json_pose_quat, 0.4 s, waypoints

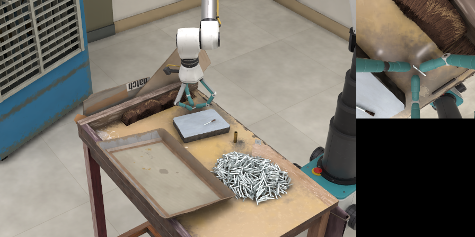R 559 -298 -14, -5 7 -100, -99 -16 4, 17, tips 0 -16 168, 12 7 167, -12 7 167. Camera 1635 911 1225, -50 -61 -62, -77 64 1
{"arm": {"position": [0.559, -0.298, -0.014], "rotation": [0.009, -0.761, 0.648, 0.043], "gripper": 0.017, "thumb": [0.000, -0.016, 0.168], "index": [0.012, 0.007, 0.167], "middle": [-0.012, 0.007, 0.167]}}

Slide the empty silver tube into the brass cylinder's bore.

{"arm": {"position": [0.555, -0.296, -0.013], "rotation": [0.005, -0.818, 0.573, 0.044], "middle": [-0.013, 0.007, 0.167]}}
